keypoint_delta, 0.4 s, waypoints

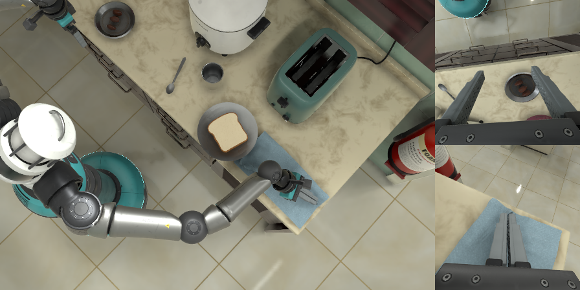R 314 1369 101, 68 66 -30, -39 -2 -92, 2. L -427 1199 587, 0 100 0, -69 0 72, 80. Camera 2188, 1 98 20, 100 -1 0

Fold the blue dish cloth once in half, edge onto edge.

R490450500498500496502500504 L500500500
